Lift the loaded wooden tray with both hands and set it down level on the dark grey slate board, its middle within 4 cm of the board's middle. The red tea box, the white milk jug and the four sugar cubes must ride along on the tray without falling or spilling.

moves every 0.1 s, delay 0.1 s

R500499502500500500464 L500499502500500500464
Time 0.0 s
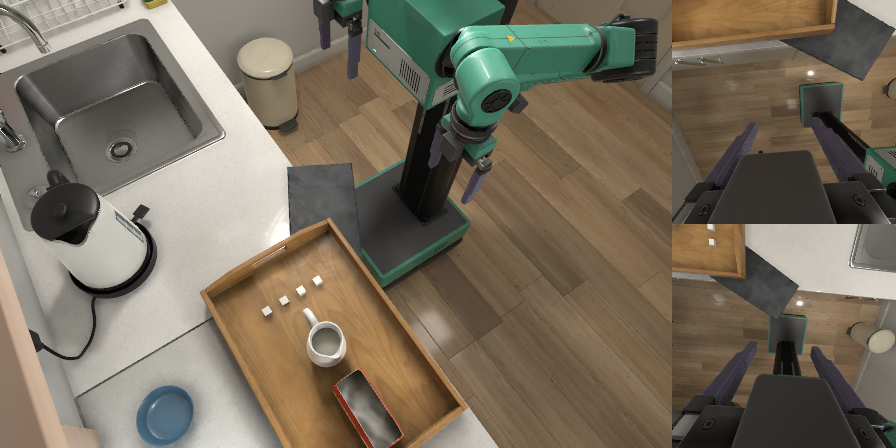C561 R504652418500600500445500583080e493613488 L553671363500600500445500583080e617627398

R500500500499499500500 L501499499499500501500
R500501497498496500500 L501500494498500502500
R500503491496491501500 L502501484497500504500
R499506485494487502500 L503503474496500507500
R498508481493484501500 L504504468495500509500
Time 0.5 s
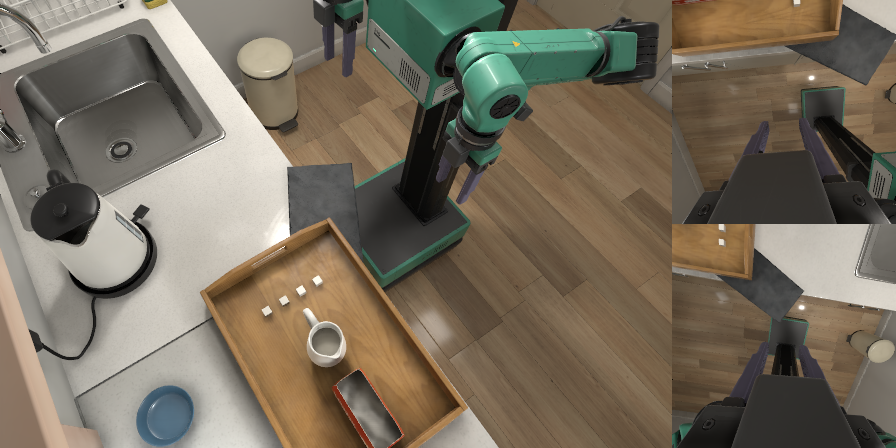C561 R503654414499600495435503576044e492614487 L554672356494600496445500583044e619630397

R498508479493483501500 L504504466494500509500
R498508480493483502500 L504503465493500509500
R498509481492483502500 L504504466493500509500
R498510480492483501500e494506495 L504504466493500509500e504507498
R498511480492484501500 L504504465493499509500
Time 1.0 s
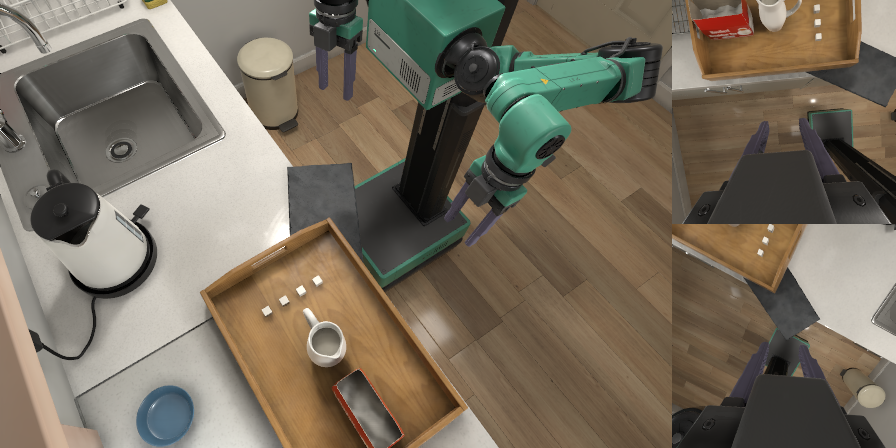C561 R502659402501598482414510550044e488618484 L556674337477596486445499584044e622636395

R499512479492484502500 L504505464493499509500
R499512479493483502500 L503506463494500509500
R499513479493483501500 L503506463494500509500
R499514479492483501500 L504507463493499509500
R499515479492483502500 L503508464493499509500
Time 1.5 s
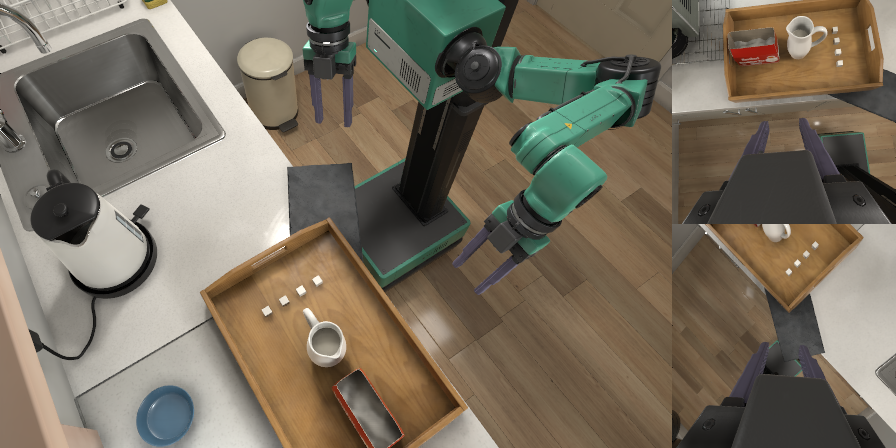C561 R502666389506595469403513519044e483624480 L558679316461589476445498583044e623641391

R500516480492484502500 L502508465493500509500
R500517480492484501500 L503509464493500509500
R501519479493483501500e495515489 L502510463493499509500
R501520478493483501500e497516488 L501512463494499509500
R501521479492484502500 L501513464494499509500
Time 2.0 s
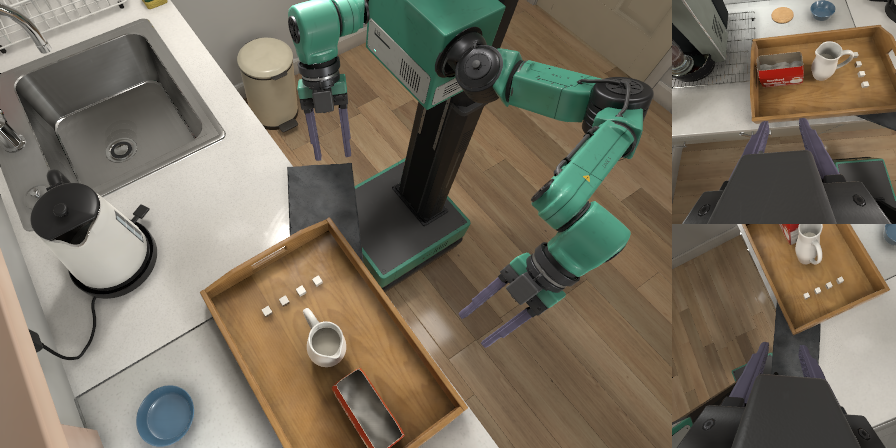C561 R502677377515591460402511486044e480633474 L559685296447578467445498583044e621649384

R501524479492484502500 L500515465493500509500
R502526480492483501500 L498516466493500509500
R503530480492483501500 L496520466493499509500
R504535479492484502500 L493525466494499510500
R504535482493486502500e503524485 L492527471495499508500
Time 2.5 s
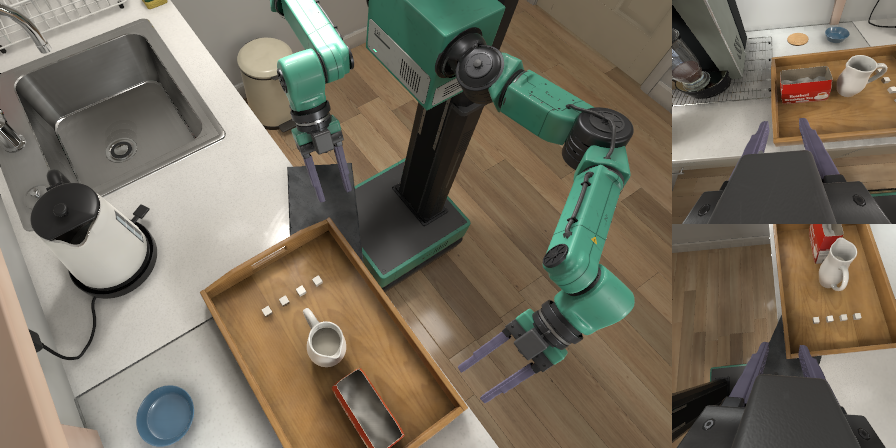C561 R503693365527585455411504455044e478646466 L558696277435564459445498584044e613659374

R505532486495489501500e505520487 L491526479496499506500
R505524492497493500500 L492520489497499504500
R503515497498497500500 L495512496
R502507501 L498506500
L499501501499500500500
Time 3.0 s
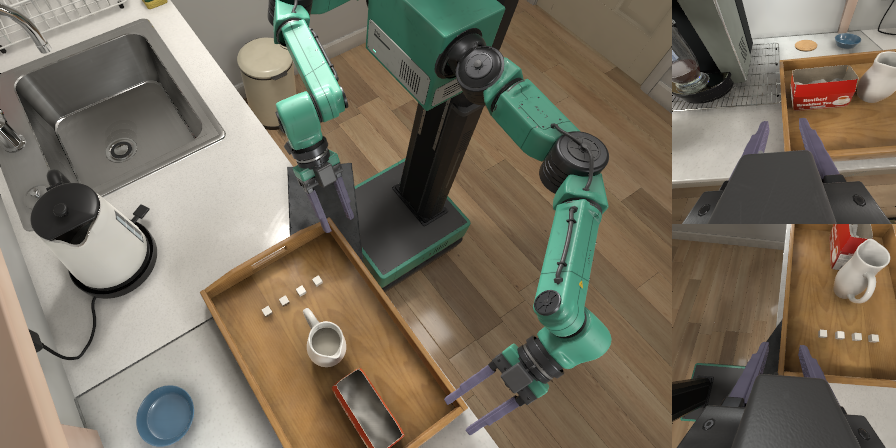C561 R505705360532583454417501445044e479654463 L554706270432558456445498583044e607664370

L500499501
hold
L500499502
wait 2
R501498503
hold
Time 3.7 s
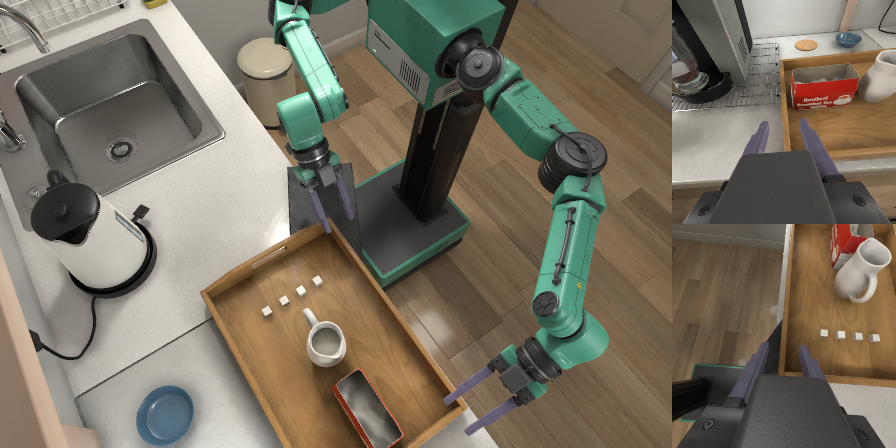C561 R505705360531583454417501445044e479653463 L554706269432558456445498583044e607664370

R500498503
hold
hold
R501503500 L498503501
R502509499 L495508500
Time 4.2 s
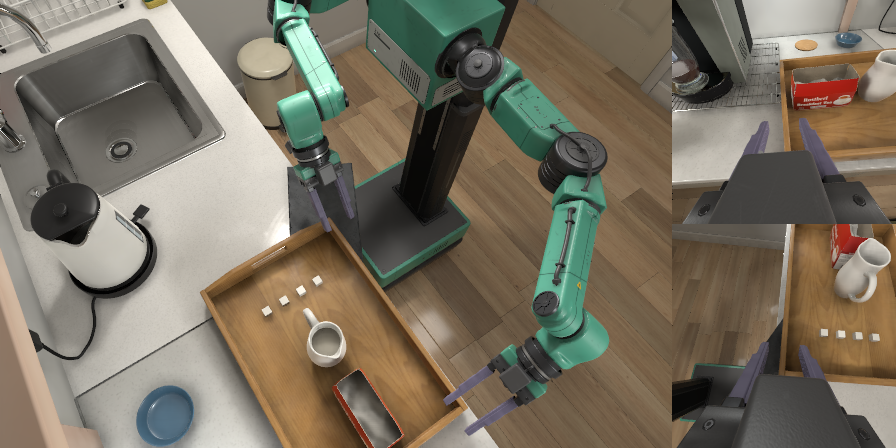C561 R505704360531583454417501445044e479654463 L554706269432558456445498583044e606664370

R503516498 L492514498
R504520497 L491519496
R505522496 L491521496
R505522496 L491520497
R504519497 L492517497
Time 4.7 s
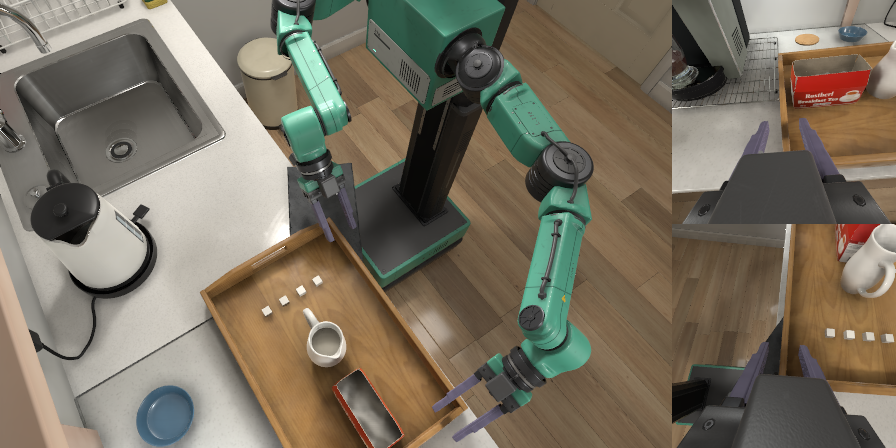C561 R506713358532583454417501445044e480658460 L550715267431558456445498583044e601668367

R503516498 L493515498
R502511499 L495510500
R502507500 L498505501
Re504499497 L499501501
L500499502
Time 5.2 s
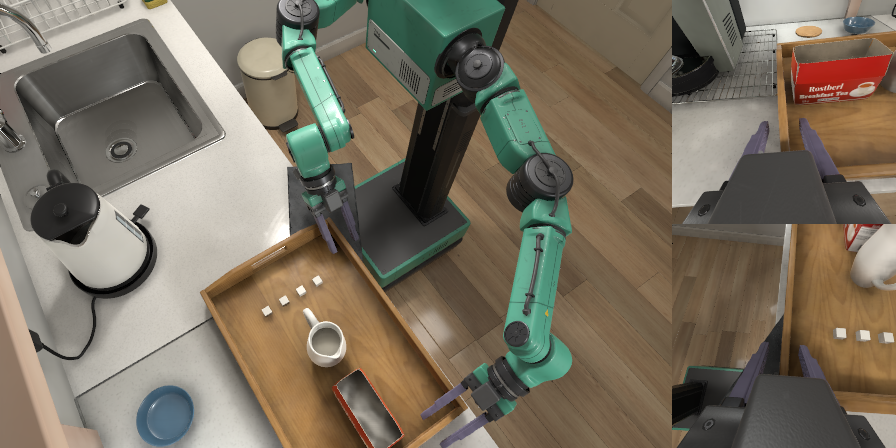C561 R508722356532583454417501445044e482662458 L547723265431558456445498583044e594673365

hold
R500499502500500500460 L501498503500500500460
R500499502500500500460 L500498503500500500460
R501499502500500500460 L500498502500500500460
R501499502500500500480 L500498502500500500461
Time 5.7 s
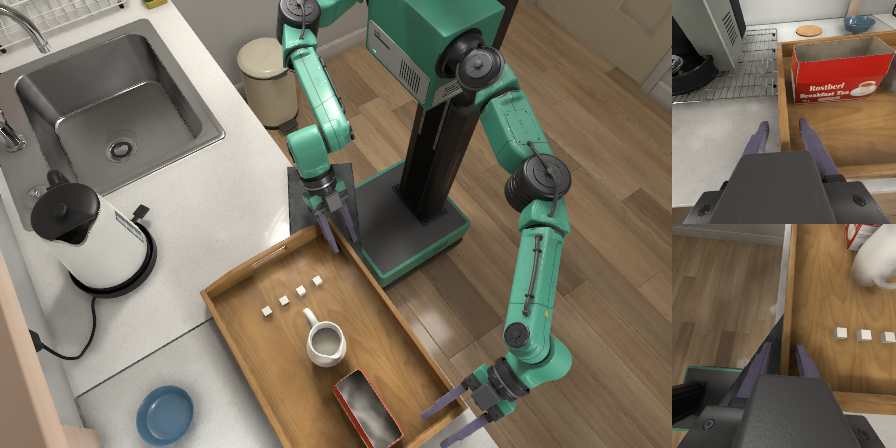C561 R508722356531583454417501445020e482662458 L547723265431558456445498583039e594673365

L501498502
hold
hold
hold
hold
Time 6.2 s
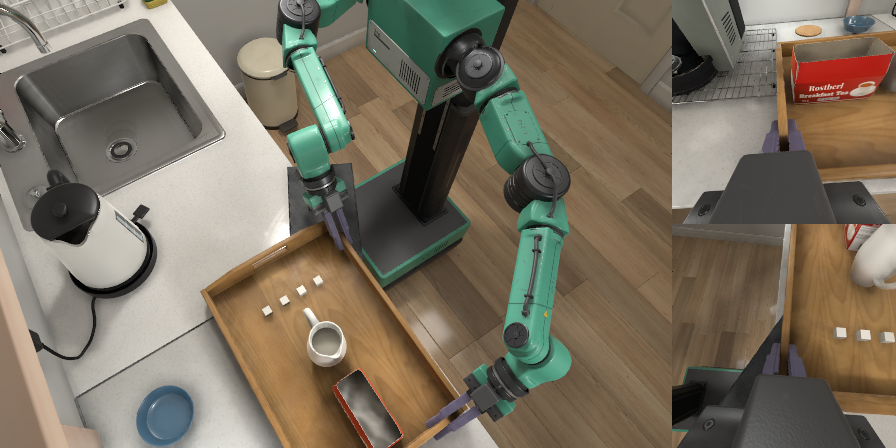C561 R508722356531583453416501445011e482662458 L546723265431558456445498584011e593673365

R500498503 L501496502500500499500
R500497503500500499500 L501494502
R499495504500500497500 L500490503499500497500
R499494506500500496500 L500486505499500496500
R502494513499502497500 L497486510499502497500
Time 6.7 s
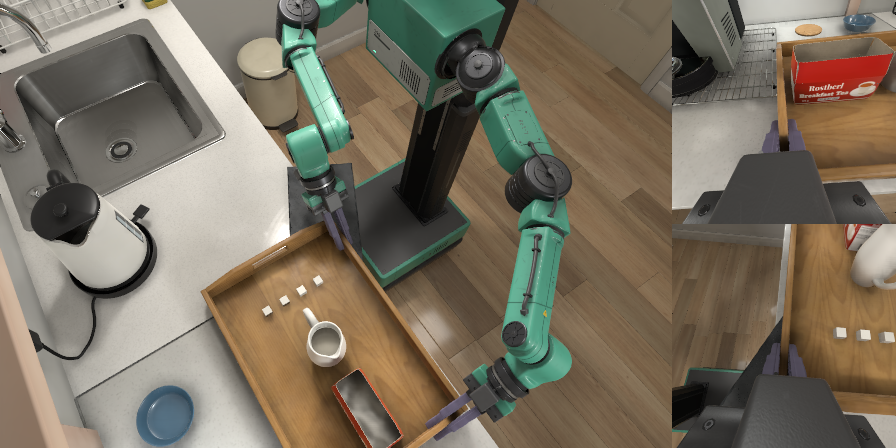C561 R508721356534582454416503445011e481662459 L546721265433561457445500584011e596671365

R506495521499504498500 L494488516499504498500
R507495526500504498500 L493490520499504499500
R508496527500504499500 L494491521499505499500
R509497526500504500500 L493494520499505500500
R508498524500504500500 L493495519499505500500
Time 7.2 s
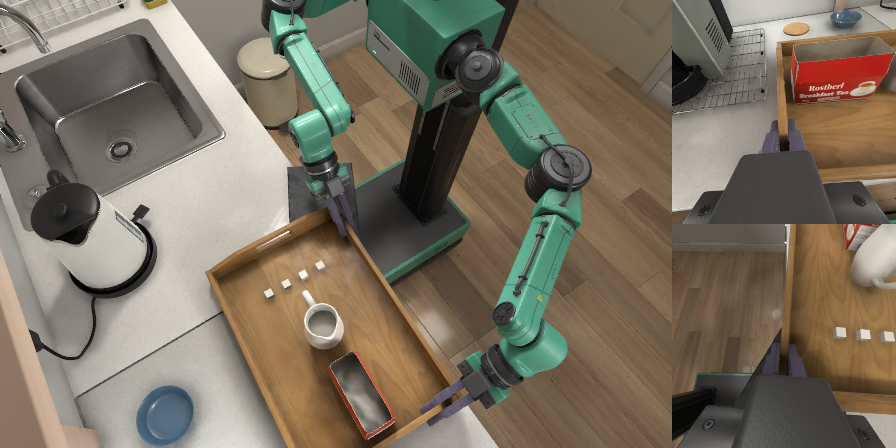C561 R510720364533580451413505451011e474657467 L543718271433562460451502587011e602668367

R508498524500504500500e495484512 L493495519499505500500
R508498524500504500500e497482511 L492495519499505500500
R507498522500504500500 L494493518499504500500
R505498518500503500500 L496493515499503500500
R504498513 L497494510
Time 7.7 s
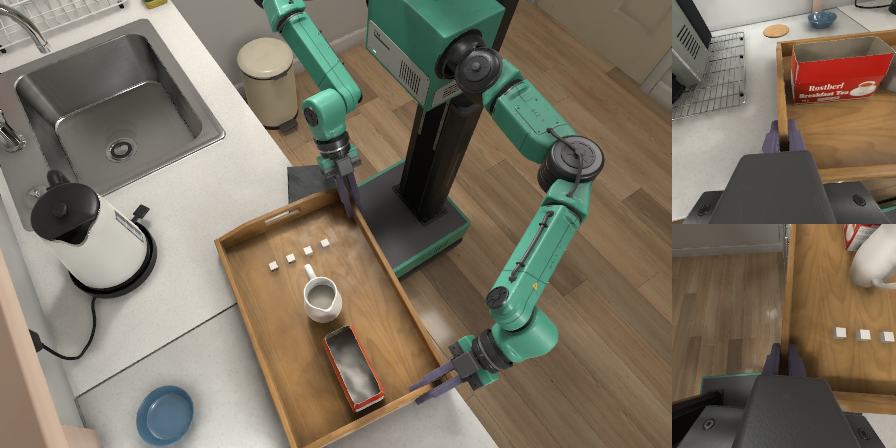C561 R514720376529580447409505459011e470648475 L539718281429562466459502591011e607664370

R502499508501501500500 L498495506500501500500
R502499505
hold
L500495503
hold
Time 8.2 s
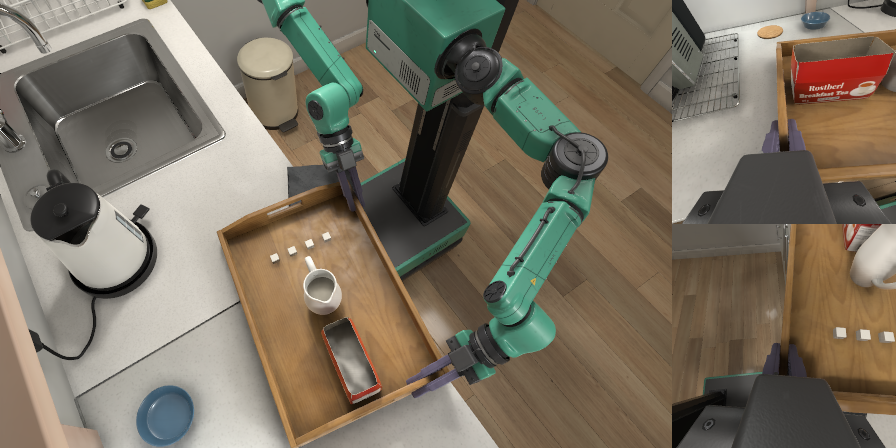C561 R515720378528580447409506460011e470647476 L538718282429562468460502592011e608664370

R501499505500500501533
hold
hold
L501496503500500500500
hold
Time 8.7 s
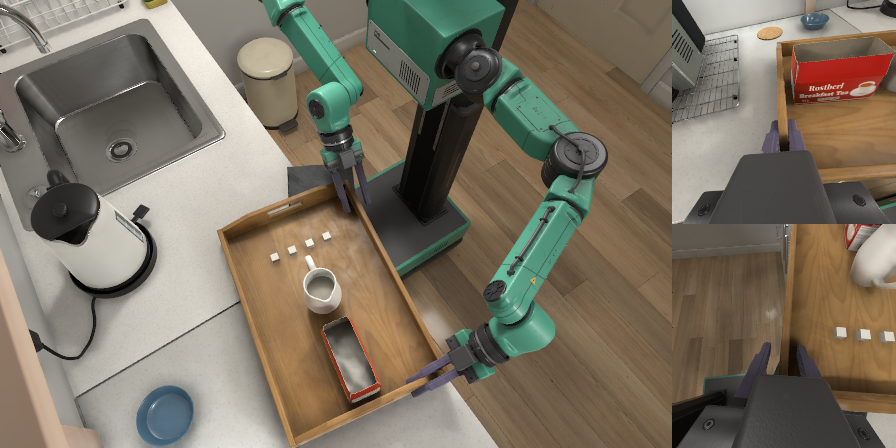C561 R515720379528580447408506460044e470647476 L538718282429562468460502592011e608664370

R499493504
R497485506
R492472509500501500500
R487463511500502500500
R484467508501508500500e500485513
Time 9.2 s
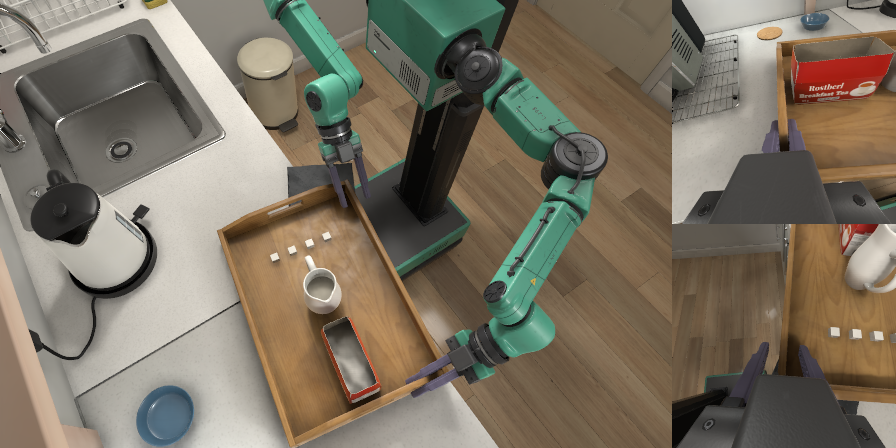C561 R512711381527580447408505461044e469643482 L538718282428562468460502592011e608664370

R482477503501514500500e505483506
R481484499501518500500e507484503
R479488498501518500500e507488500
R477491498501518500500
R476493497501518500500
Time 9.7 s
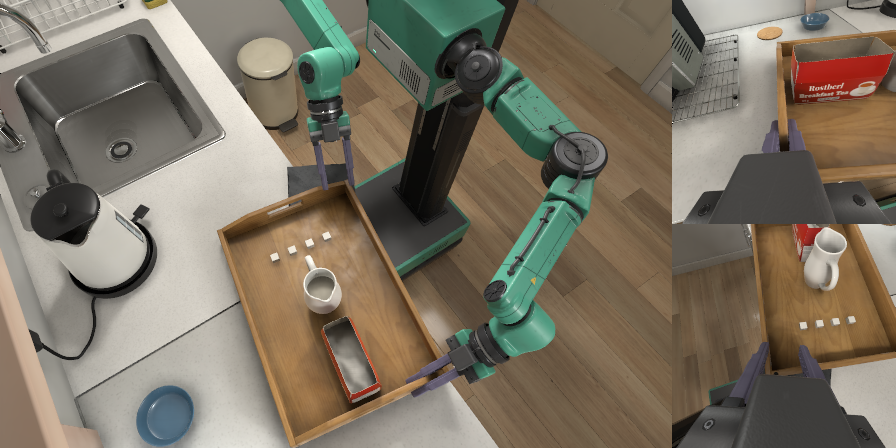C561 R502701380512582443401506488044e471635484 L538718282429562468460502592011e607664370

R475494496501518500500
R473495496501518501500
R473497496501518501500
R473498495501519500500e509496489
R472499495501519500500e509497487
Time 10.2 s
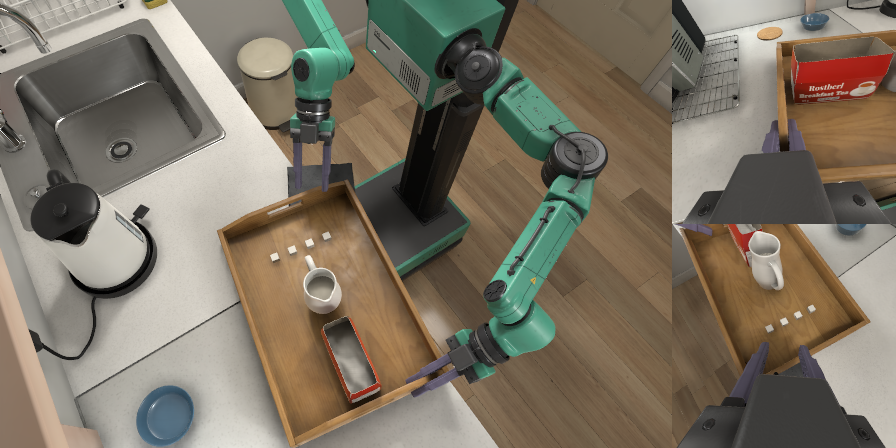C561 R487699377492583445403506522044e475633481 L538718282429562468460502592011e608664370

R473499495500518501500e508500486
R473501496501518501500e508502485
R474502496501518501500e509504484
R475502497501518501500e509505483
R477503497501518500500e510506482
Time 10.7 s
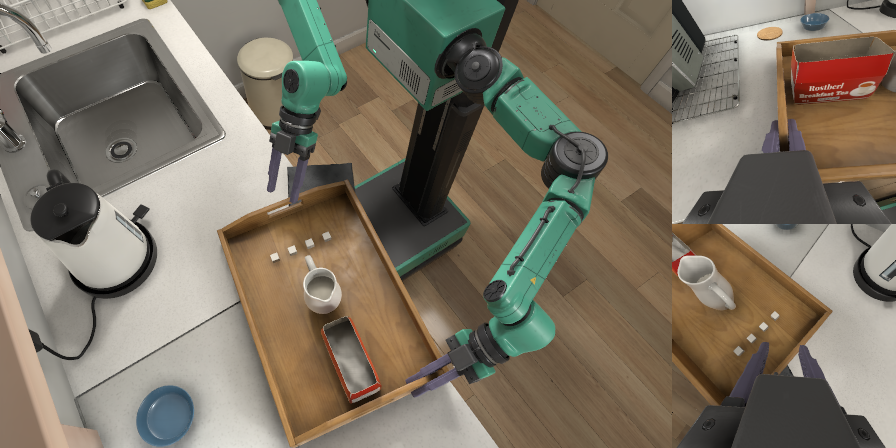C561 R472700373474584453416504554044e479634474 L538718282429562468460502592011e608664370

R479503498500518500500
R480504498500518501500
R483504499501518501500
R486504500501518500500
R489505502501518500500
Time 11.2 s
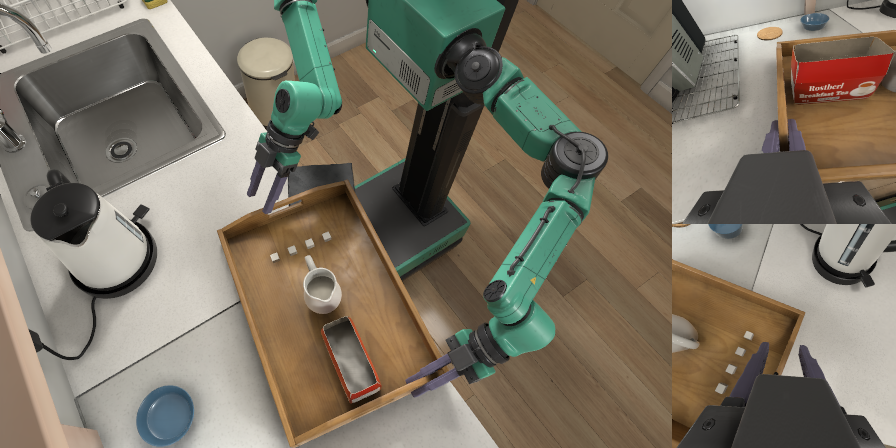C561 R461703370460585466439503579044e484639464 L538718282429562468460502592011e608664370

R492505503501517501500
R496503504500513501500
R499501504500508501500e504512492
R500500504500504500500
hold
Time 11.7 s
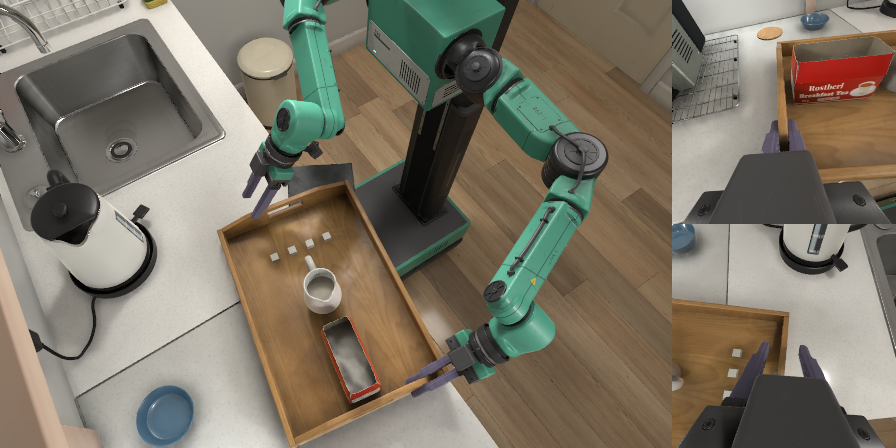C561 R458706370453585478460501592044e488644459 L538718282429562468460502592011e608664370

hold
hold
hold
hold
R500498504
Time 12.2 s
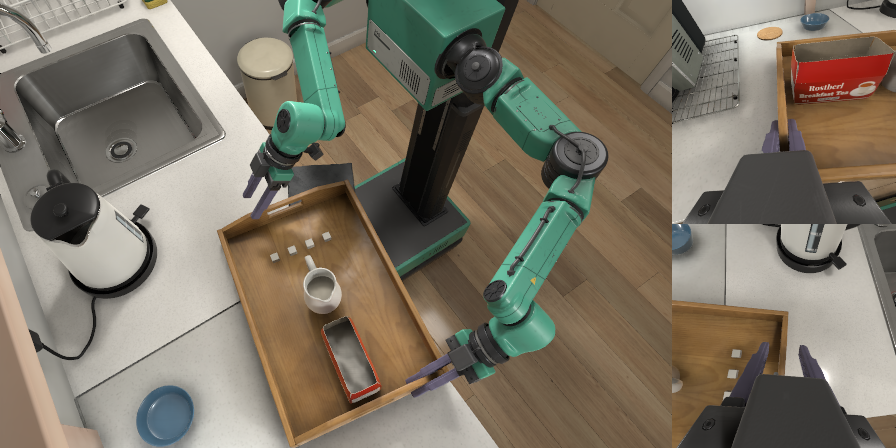C561 R458706370453585478460501592044e488644459 L538718282429562468460502592011e608664370

hold
hold
hold
R500505504
R498513504499500501500e494513499
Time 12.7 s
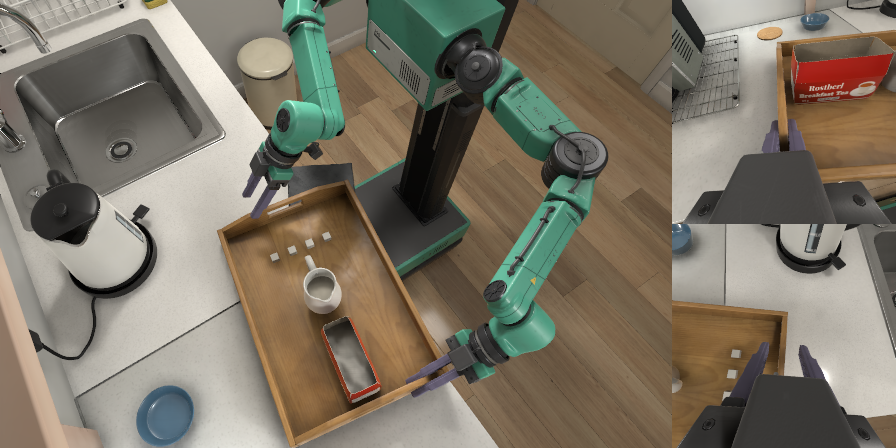C561 R458706371453585478460501592044e487644459 L538718282429562468460502592011e608664370

R496521503
R494526501
R494525500
R495522501e498522494
R497515501499500500500e498518497
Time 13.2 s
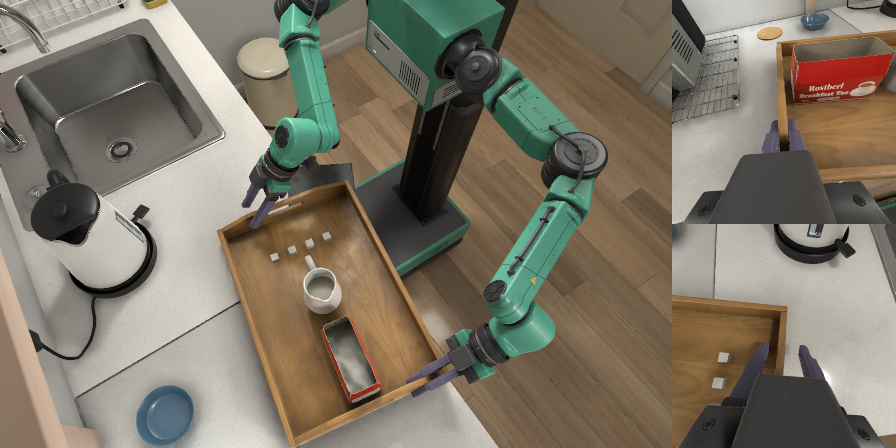C561 R455717370452585478460502592044e485651458 L538718282429562468460502592011e608664370

R498508502
R500503503
R501500503
hold
R500498503500500500460
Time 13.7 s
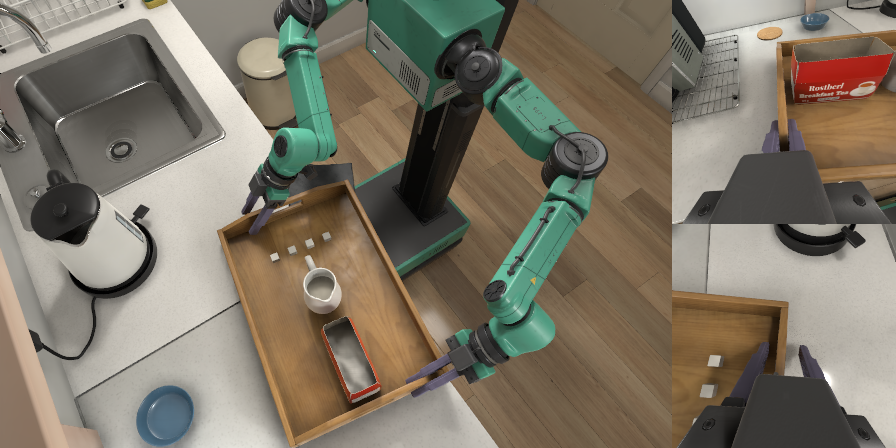C561 R455722370452585477460502592044e484656458 L538718282429562468460502592011e608664370

R500498503500500500460
R501498503500500500460
R501498503499500500465
hold
R499498504
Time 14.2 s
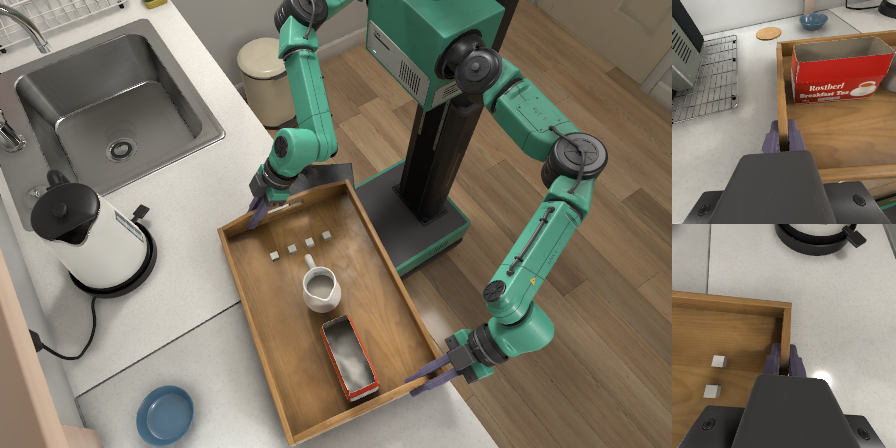C561 R455722370452585477461502592011e484656457 L537718283428562468461502592011e608664370

hold
hold
hold
hold
hold
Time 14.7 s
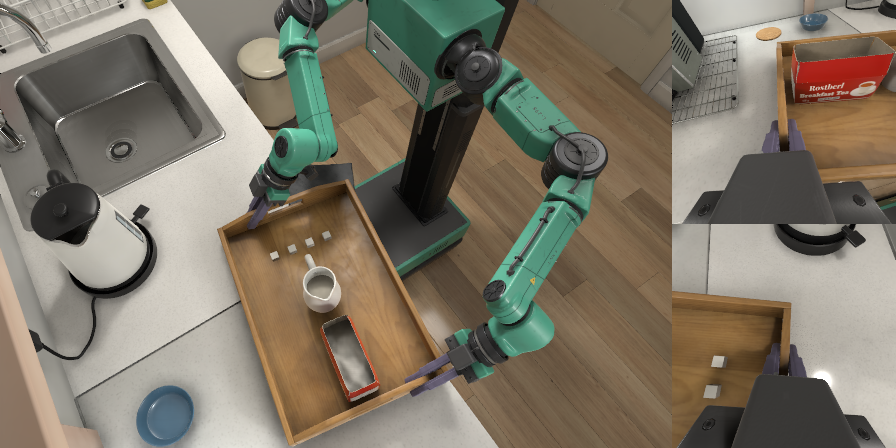C561 R455722370452585477461502592011e484656457 L537718283428562468461502592011e608664370

R499496504500500501500 L503494502
R499494504 L503493502
R499488504500500502500 L503490502500499501500
R499482504499500503500 L504487502500499502500
R500478504499500504500 L504483502500499503500
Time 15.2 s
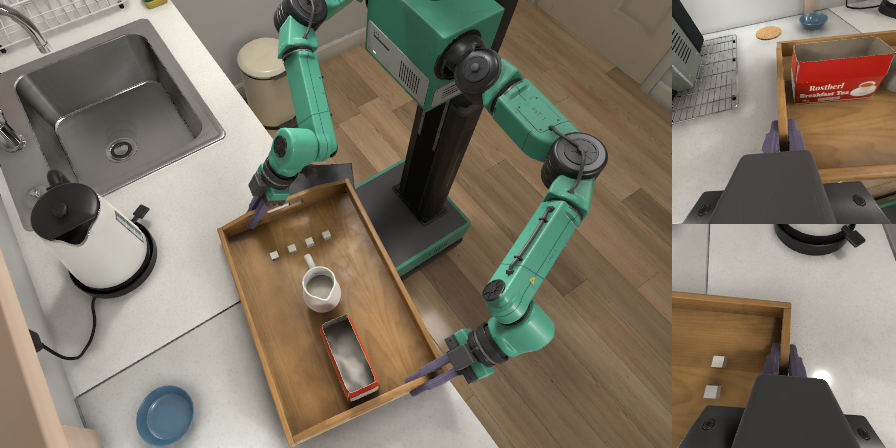C561 R455721370452585478461502592011e485655457 L537717283429562468461502592011e608664370

R500476504499500504500 L504482502500499503500
R500478504499500504500 L504483502500499503500
R499480503499500504500 L503485502500499503500
R498484503 L502488501
R498488504 L502491502
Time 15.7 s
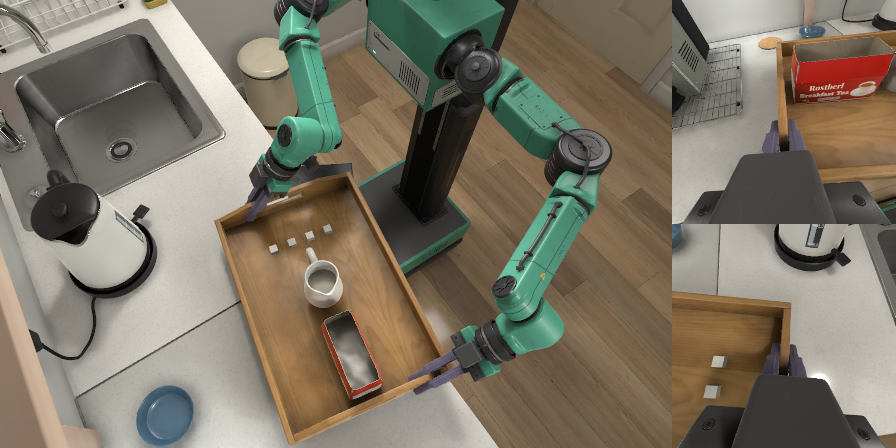C561 R455713370449583478461500592011e485651458 L538712283426559468461500592011e609663371

R499491504 L503493502
hold
hold
hold
R498495506 L502495505
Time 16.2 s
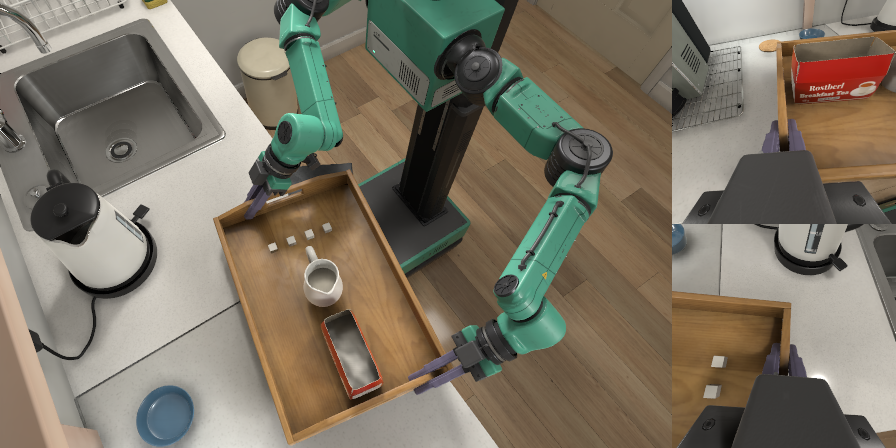C561 R455711370449583478461500592011e485651458 L538710282426559468461500592011e609663371

R498495510 L502495508
R498494516 L502495514
R499494521499500502500 L503494519
R498494527e487486517 L503494526500499501500
R497494532e486484522 L502495531
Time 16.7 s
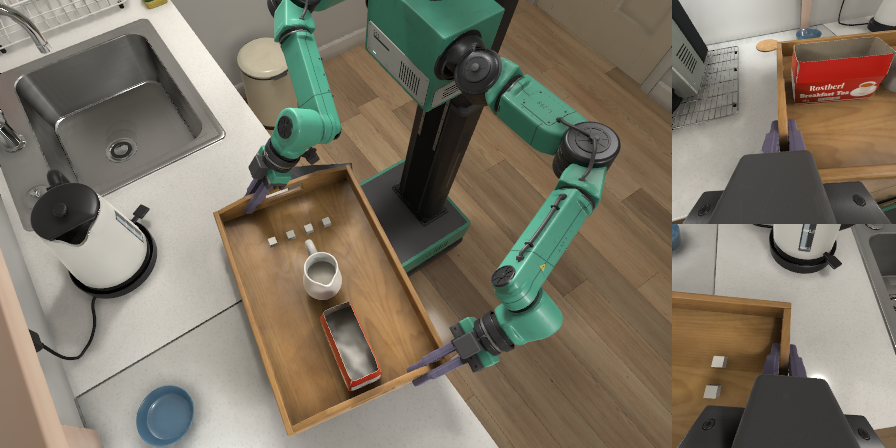C561 R455711375448583478461500592011e479646465 L537710288426559468460500592011e615658376

R497494538500499502500e484484527 L502496537500499501500
R497495542e483486531 L502497541
R497496541499500502500e486488529 L502498540500499501500
R498499536 L502501534
R498506525500500502500 L503508523
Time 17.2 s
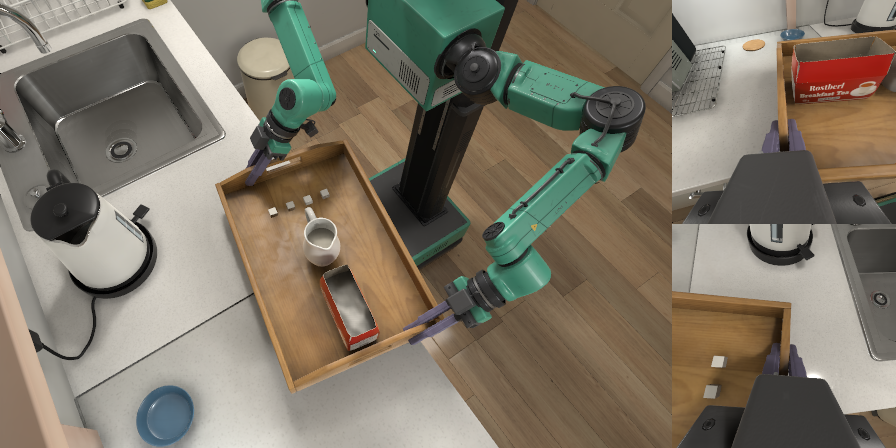C561 R454711392447582477460500592011e472640478 L537711306425558467460500592011e621649384

R499512515 L503514513
R499514508 L503515506
R499511504 L503512502500500501500
R499506503 L503506501
R499502504 L503501502
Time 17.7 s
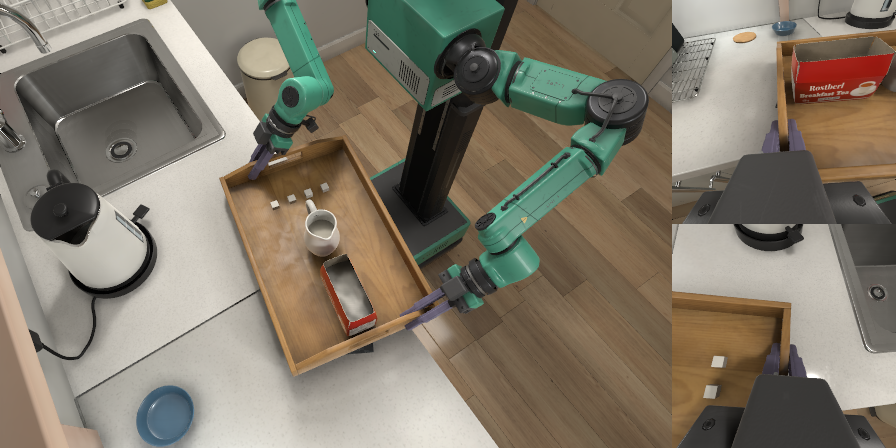C561 R453719399447582477460500592011e469642481 L537719313425558467460500592011e622650385

R499500505 L503500502
R499500504 L502500502
R499500503 L502500501
R498500503 L502500501
hold
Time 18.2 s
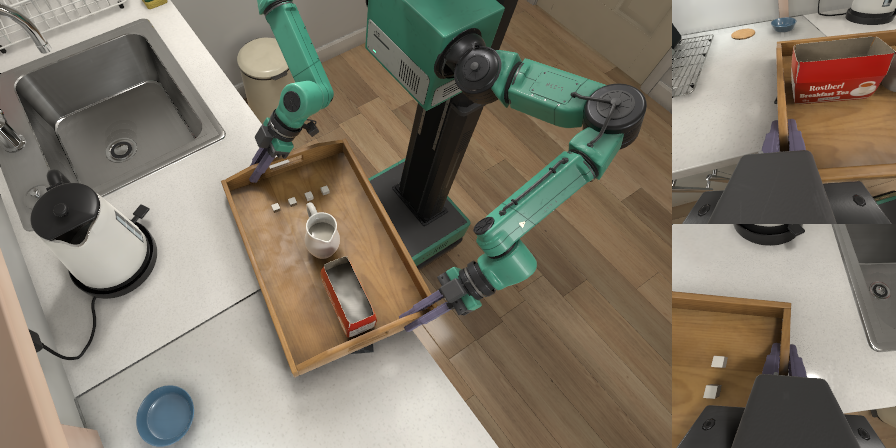C561 R453721399447582477460500592011e469644481 L537722313425558467460500592011e622651384

hold
hold
R499496503500500501533 L502498501499499501533
hold
hold
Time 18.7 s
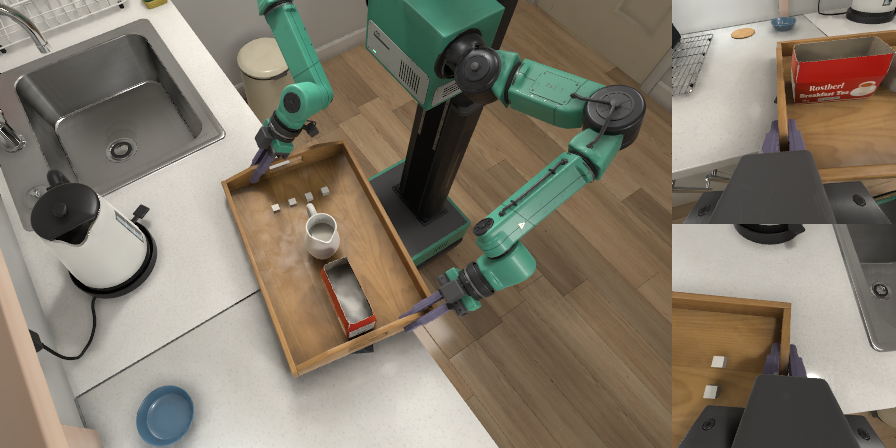C561 R453722399447582477460500592011e469644481 L537722313425558467460500592016e622651384

L501499502500500501500
hold
L500500501
R501498501 L501498502
R502493503 L504493503
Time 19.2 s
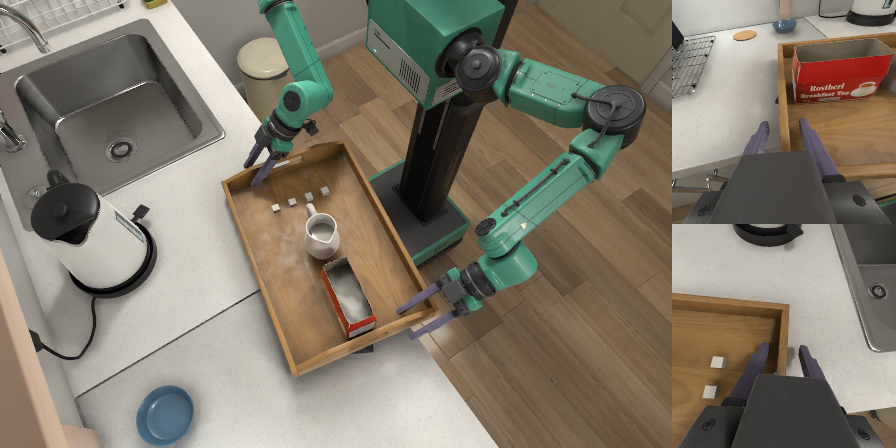C561 R453721399446581477460500592044e469644481 L537722313425556467459500591044e622651385

R504485504e503490503 L507485505
R507476505 L511476507
R510468505 L515468508
R512463506 L518462509
R512461506500500500536 L519459510500500500536
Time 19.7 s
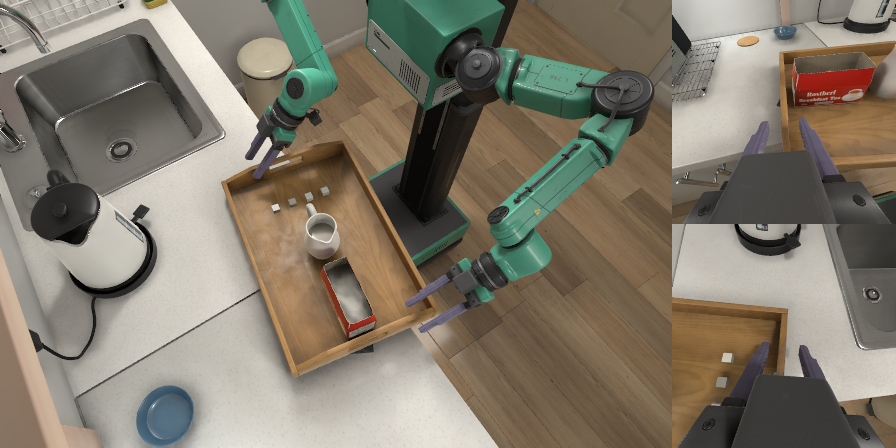C561 R456711401446581477460500592044e470638483 L542712315425557466459500591044e626648391

R511460507e508481509 L519460510
R510466506 L516466508e510502519
R507476504 L511476506500501500500e509509513
R504487502 L505487503e506510506
L501495501e502505501
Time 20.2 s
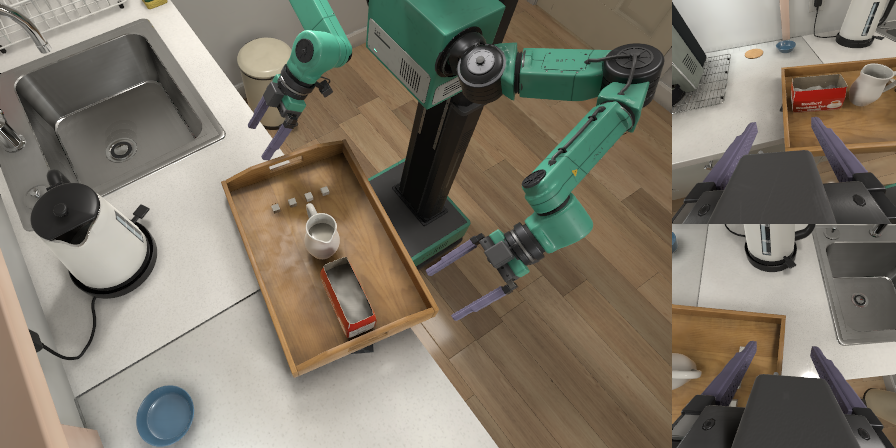C561 R462693403446581476460500591080e473630488 L551693319425557466459500591080e632647403

hold
hold
hold
L501498502
L501498502
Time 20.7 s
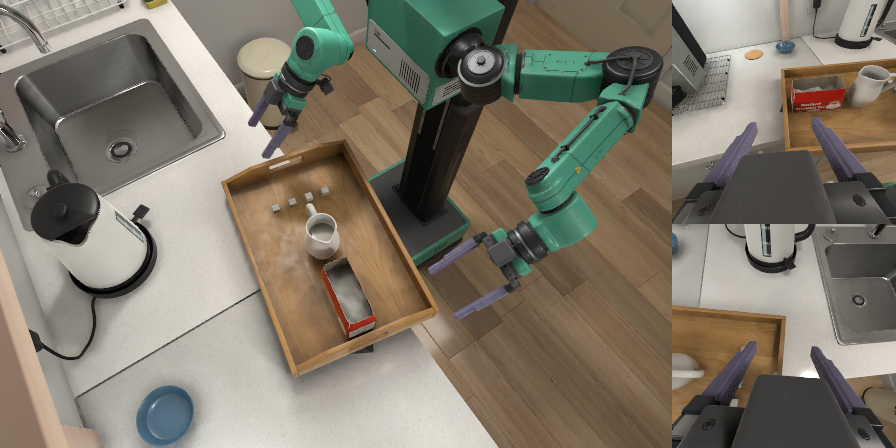C561 R461692403446581477460500592080e474630488 L551693319425557467459500591080e632647403

R500499501 L501497502
R500500500 L501497503
hold
hold
hold
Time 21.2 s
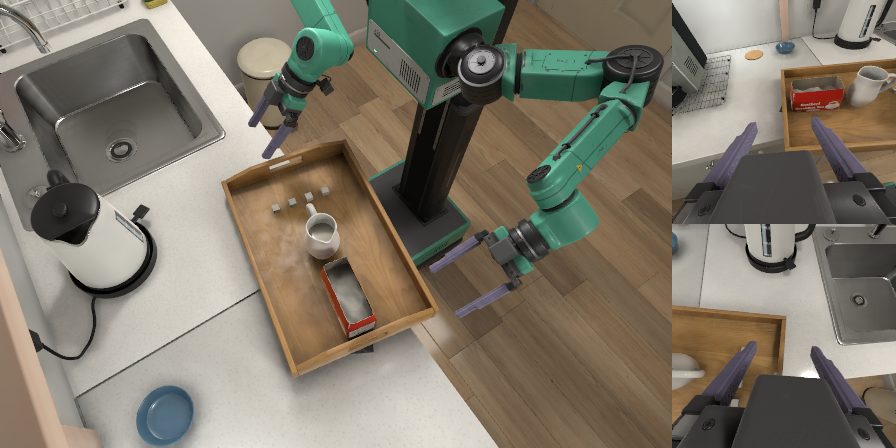C561 R462692403446581477460500592080e474630488 L551692319425557467459500591080e632647404

hold
hold
hold
hold
hold
